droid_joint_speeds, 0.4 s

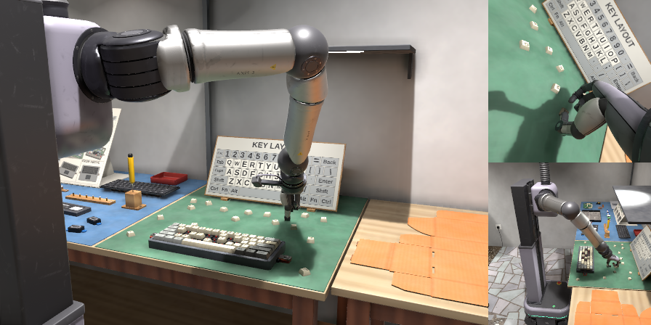R joints 105 51 24 93 9 8 -76, 509 -269 30, -1 0 -100, 96 28 -1, 12, tips 14 22 90, 14 57 92, 5 36 63, -8 34 55. Torso joints 807. Base. Camera -497 -587 421, 89 39 -22, 40 -92 -1

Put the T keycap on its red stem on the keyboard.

[-0.13, 0.01, 0.11, -0.16, -0.05, -0.11, -0.01, 0.84, 0.000, 0.000, 0.000, 0.000, 0.000, 0.000, 0.000, 0.000, 0.000, 0.000, 0.000, 0.000, 0.000, 0.000, 0.000, 0.000]
